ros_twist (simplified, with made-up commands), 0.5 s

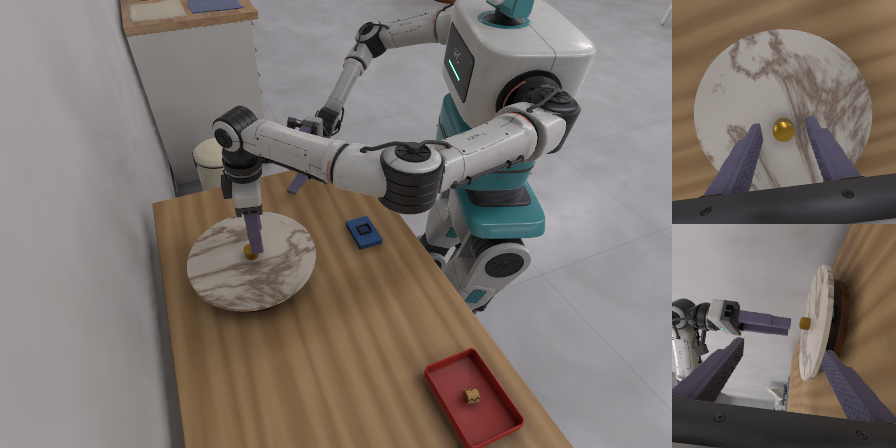R 516 56 119, 34 94 1, 0 0 -100, 100. L 578 269 116, 1 0 -100, -17 99 0, 56. Base. Camera 423 869 746, -1 -71 -71, -100 2 0

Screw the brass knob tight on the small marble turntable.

right_twist: {linear: {x: 0.000, y: 0.000, z: 0.000}, angular: {x: 0.00, y: 0.00, z: 0.00}}
right_gripper: {position: 0.100}
left_twist: {linear: {x: -0.130, y: -0.007, z: 0.070}, angular: {x: 0.00, y: 0.01, z: 1.15}}
left_gripper: {position: 0.056}
cmd_vel: {linear: {x: 0.000, y: 0.000}, angular: {z: 0.000}}
